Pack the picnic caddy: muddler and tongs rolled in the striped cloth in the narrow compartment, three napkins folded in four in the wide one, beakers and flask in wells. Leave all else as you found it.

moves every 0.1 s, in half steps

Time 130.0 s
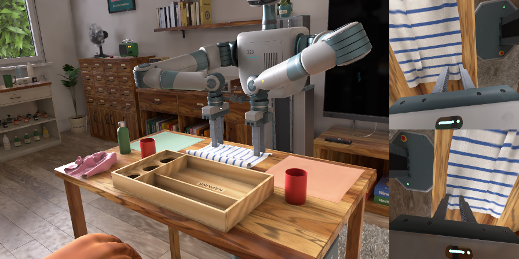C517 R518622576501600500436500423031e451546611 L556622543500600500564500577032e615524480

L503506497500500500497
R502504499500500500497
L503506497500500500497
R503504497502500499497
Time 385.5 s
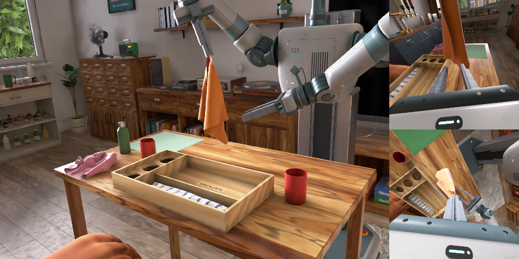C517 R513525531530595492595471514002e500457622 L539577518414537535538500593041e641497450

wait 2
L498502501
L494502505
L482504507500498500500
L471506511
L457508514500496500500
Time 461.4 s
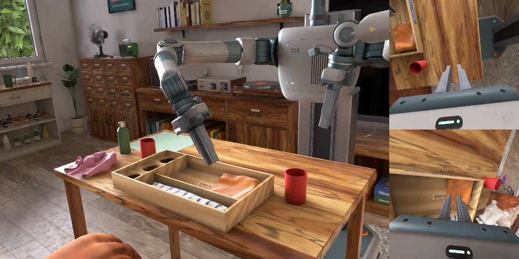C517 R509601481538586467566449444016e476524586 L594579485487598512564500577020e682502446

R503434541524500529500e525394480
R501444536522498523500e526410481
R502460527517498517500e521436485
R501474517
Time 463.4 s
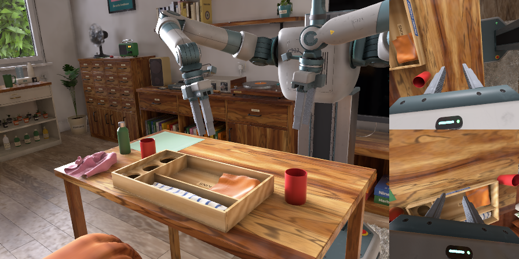C517 R506588510517598485544479412054e477498598 L579582496491599508564500577054e657497447

R488496577514540501500 L445510540497500497500
R488496577513538503500e493482555 L448510541496500495500
R488498577513538503500e490494557 L448510541
R489500574511540501500e490498557 L448512541496500498500
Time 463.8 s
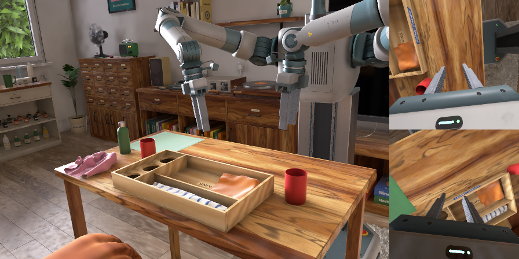C517 R504587522513599489523486404054e476495607 L570583503494600506564499577054e642496450

R490500573511540501500e495494554 L446514542496500498500
R494504568510540502500e494500549 L446516542496500498500
R495508563511540504500e491510546 L449518542497500497500
R497514559510540502500 L449520542497500497500
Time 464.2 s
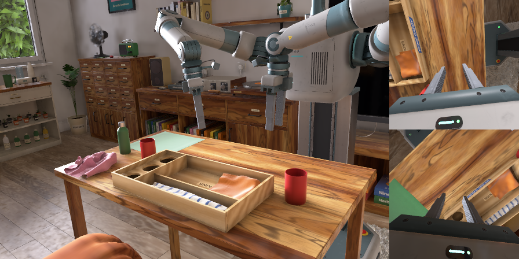C517 R502588533509599492500492400054e475496616 L561586509495600504564500577054e629495455

R497518557510540502500 L449522542e428496536
R498518554508540504500e494512536 L449524542499500498500
R499518552508540504500e492518535 L449524542497500500500
R499518552508540504500 L451524541496500498500
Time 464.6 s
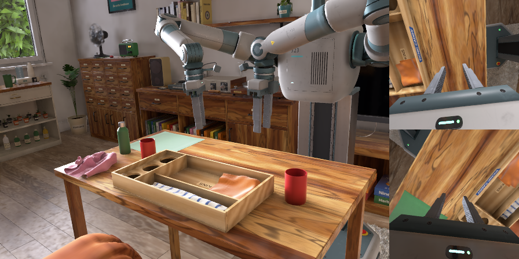C517 R502591542506600495477496403054e473499622 L552589516497600503564500577054e616496461

R498518554508540504500 L449524542
R501520554507540505500e497514537 L451524541497500497500
R499518552507540505500e493524539 L451524541
R499518552507540505500 L451524541499500498500
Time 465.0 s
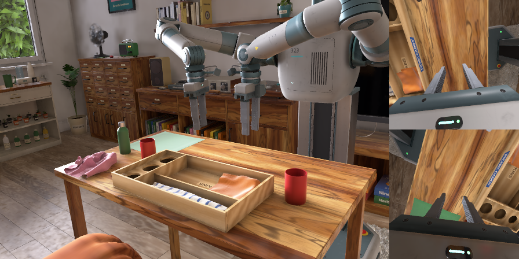C517 R501593551503600497456499410054e472503628 L544593523499600501564500577054e605498467

R498518551507540505500 L451522541499500498500
R500516547504536505500 L455520537
R502514540504530505500 L463518531497500500500
R502510527503520503500 L475514523
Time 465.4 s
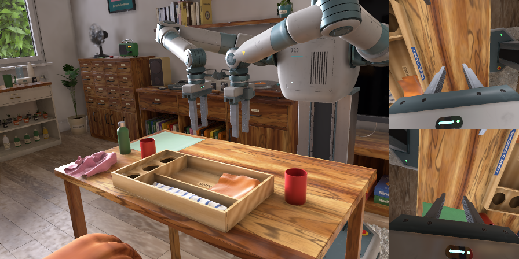C517 R501596558501600499439500421054e472506634 L536596529500600500564500577054e596502474

R501508517503512503500 L486508514
R502504509501506502500 L494504505
hold
hold
hold
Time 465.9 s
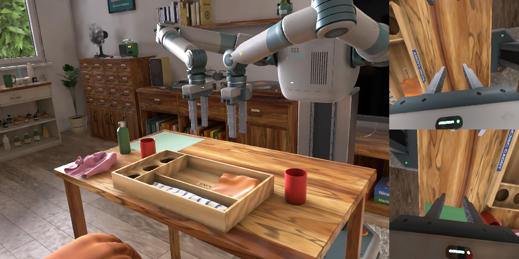C517 R500596560500600500436500423054e472506635 L535597530500600500564500577054e593503476

hold
hold
hold
R503502497 L504502499
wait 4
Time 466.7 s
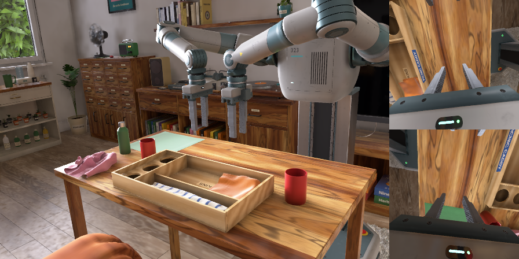C517 R501597560500600500436500423054e472506635 L535597530500600500564500576054e594503476

L503500500 B500498500
B500490500
B499479500
B499468500
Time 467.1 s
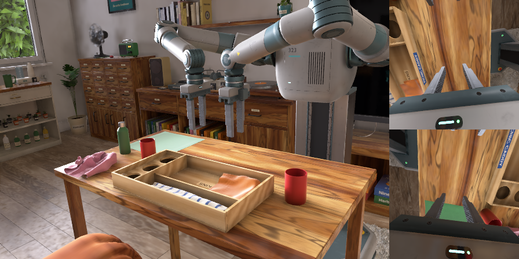C517 R497596563499600501436500423054e469506638 L531597533499600500564500577054e591502478

B499458500
B499449500
B498443501
B498439501
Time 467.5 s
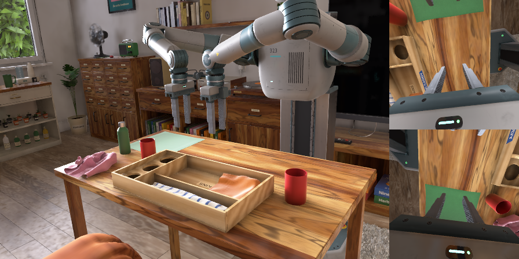C517 R480597577500600500436500423054e454506651 L515597548500600500564500577054e576502491

B498436500
B499434500
B498434499
B499438501
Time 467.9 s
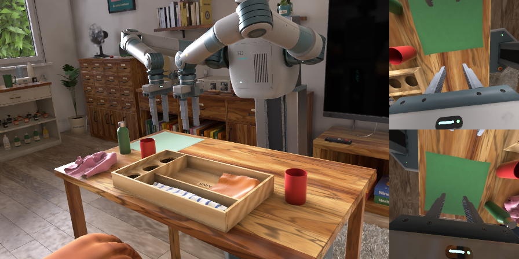C517 R457598598501600499436500423054e434503663 L491597569501600499565500576054e560501506

R535482473504500505500 B499446502
B499453500
B498459499
B499467499
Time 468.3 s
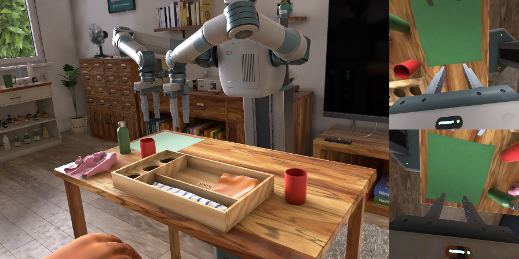C517 R445597609500600500436500423054e419501673 L480597579500600500564500577054e547501517

B500477500
B500489500
hold
R506500495
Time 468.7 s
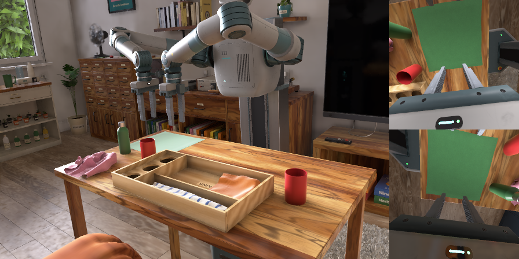C517 R443596611500600500436500423054e414501677 L477596581500600500564500577054e543501521

hold
hold
hold
hold
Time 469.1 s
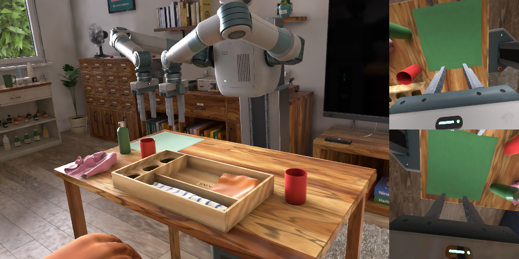C517 R442597611500600500436500423054e414502678 L477597582500600500564500577054e543501521

hold
R506504501 L507504502
R504510502 L505508503
R504522502 L504522502
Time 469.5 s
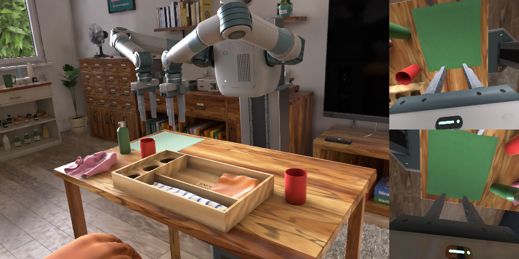C517 R443598612500600500436500423054e414502678 L477597582500600500564500577054e542501521

R503534497e488558567 L503536497
R502550496e485574564 L503554495
R502564496 L505566493
R500572497 L505574493
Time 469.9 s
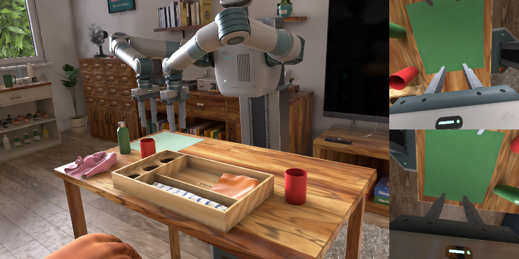C517 R442606611500600500436500423054e413508677 L477605582500600500564500577054e541505521

R502574496 L505576493
R502566496 L503568495e439546545
R502556496 L503558495500500500500e442540546
R503538497 L503540495
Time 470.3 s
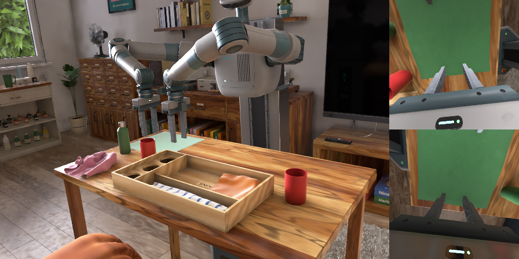C517 R442616611500600500436500423054e411515675 L478616582500600500564500577054e538512521

R505524496 L503526495
hold
hold
R503502497 L503504497
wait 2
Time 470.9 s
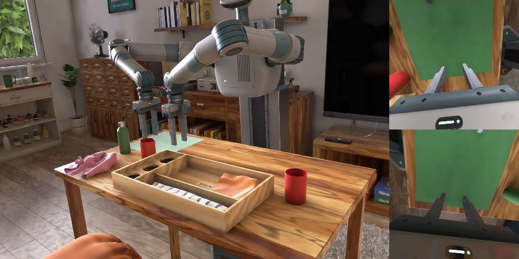C517 R442618611500600500436500423054e411517674 L478618581500600500564500577054e538514521

hold
hold
R505500496 L503504495
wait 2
R505502496 L502504496
R505506496 L502508496
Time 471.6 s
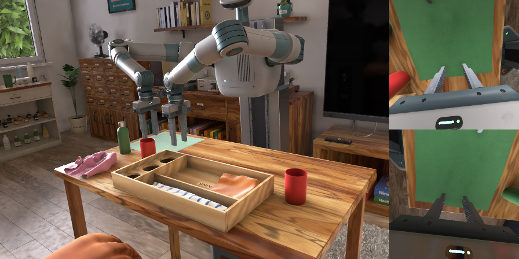C517 R442618611500600500436500423054e411517674 L478618581500600500564500577054e538514521

R505510496 L501514494
R503516497 L501518494
R502514496 L501518494
R503512497 L501514494
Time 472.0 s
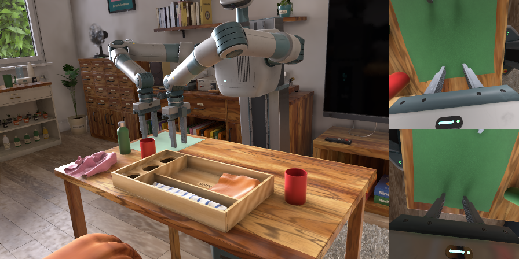C517 R442620611500600500436500423054e411518673 L477621581500600501564499577054e538516521

L502510496498500501500
hold
hold
hold
R503504497 L502504496
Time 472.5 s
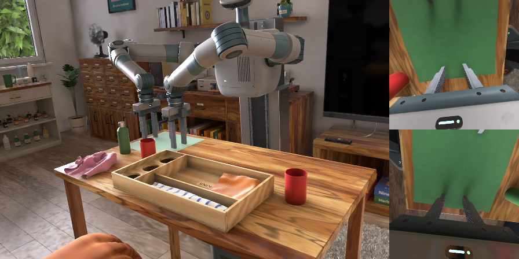C517 R442621611500600500436500423054e411518673 L477621581500600500564500577054e537516521

R503506497 L502506496
R503508497 L502508496
R503508497 L503508497
hold
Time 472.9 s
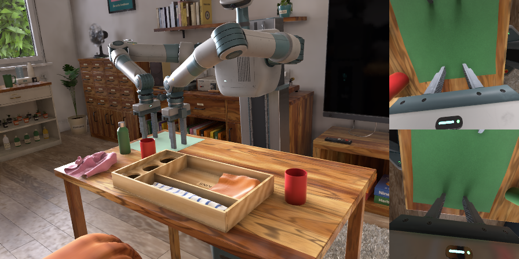C517 R442622611500600500436500423054e411519673 L477622580500600500564500577054e537516521

hold
R503506497500498500497 L503508497500500500497
hold
R503506497500500500497
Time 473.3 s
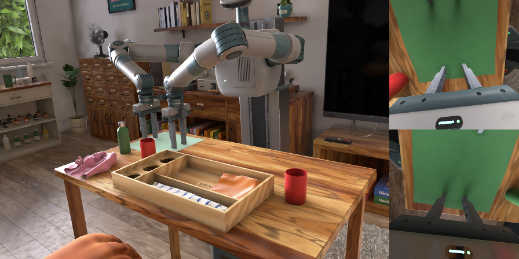C517 R442622611500600500436500423052e411519673 L477622581500600500564500577051e537517521

L502508496498500501497
R503506497500500500497
L502508496500500500497
R503506497500500500497
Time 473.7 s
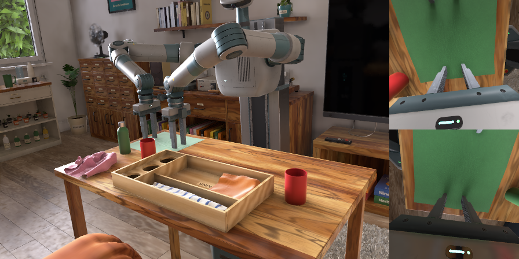C517 R442622611500600500436500423046e411519673 L477622581500600500564500576046e537517521

L502508496500498500497
R503506497500500500497
L503508497498500501497
R506506498500500500497
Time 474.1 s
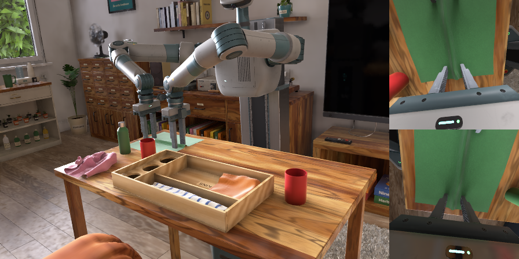C517 R442622611500600500436500423041e411519673 L477622581500600500564500577041e537517521

L503508497500500500497
R505506496500500500497
L502508496500500500497
R503506497500500500497
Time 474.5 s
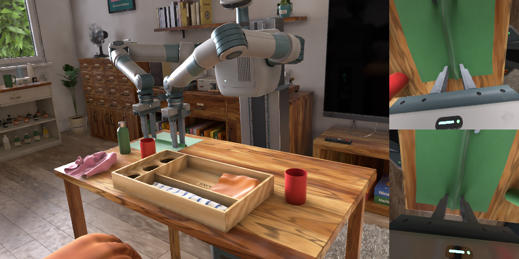C517 R442622611500600500436500423036e411519673 L477622581500600500564500577035e537517521

L503508497498500501497
R503506497500500500497
L503508497500500500497
R503506497500500500497
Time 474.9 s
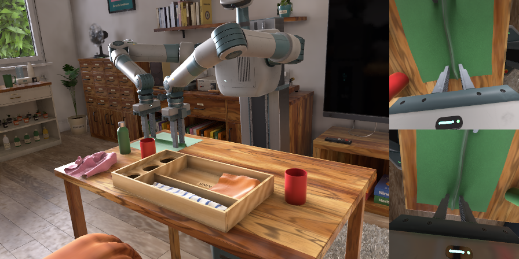C517 R442622611500600500436500423030e411519673 L477622581500600500564500577030e537517521

L503508495500500500497
R503506497500500500497
L503508495498500501497
R504506499500500500497
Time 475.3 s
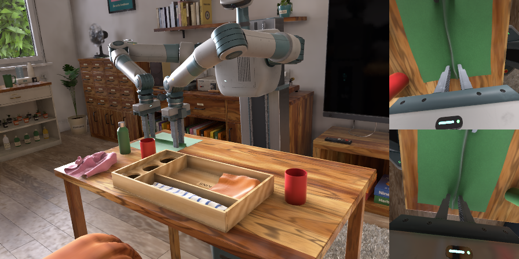C517 R442622611500600500436500423025e411519673 L477622581500600500564500577024e537517521

L503508497500500500497
R504506499500500500497
L503508497500500500497
R503506497500500500497
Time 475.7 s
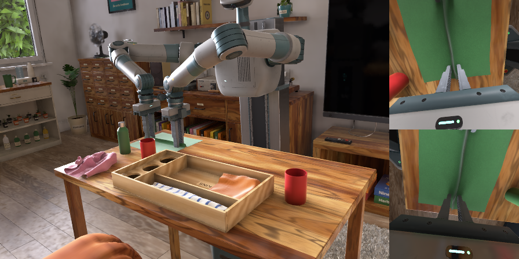C517 R442622611500600500436500423020e411519673 L477622581500600500564500577019e537517521

L502508496498500501497
R503506497500500500497
L502508496500500500497
R503506497500500500497
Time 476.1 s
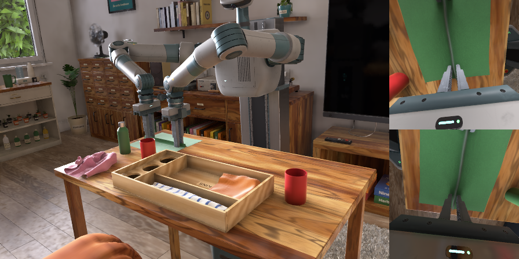C517 R442622611500600500436500423015e411519673 L477622581500600500564500576014e537517521

L503508495500498500497
R503506497500500500497
L505508496498500501497
R503506497500500500497
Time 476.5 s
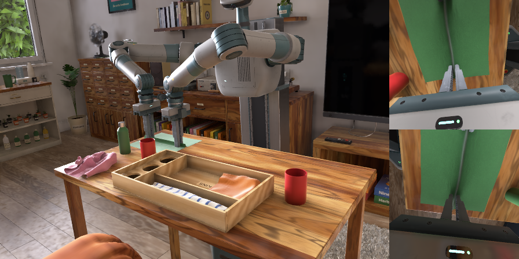C517 R442622611500600500436500423010e411519673 L477622581500600500564500577008e537517521

L503508497500500500497
R503506497500500500497
hold
hold
